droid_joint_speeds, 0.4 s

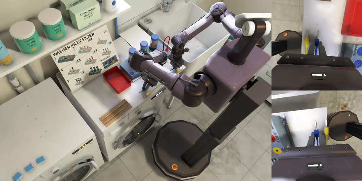R joints 86 24 -123 97 -64 -10 -106, 417 -145 29, 0 -15 -99, -100 1 0, 13. L joints 87 12 -127 90 -73 -7 -100, 418 154 28, 0 36 -93, 100 1 0, 13. Torso joints 851. Base. Camera -102 756 1320, 36 -36 -86, -65 -76 5

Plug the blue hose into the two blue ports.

[0.15, 0.43, 0.26, 0.30, 0.18, 0.19, 0.03, 1.00, 0.27, 0.62, 0.24, 0.41, 0.19, 0.15, -0.03, 1.00, 0.000, 0.000, 0.000, 0.000]
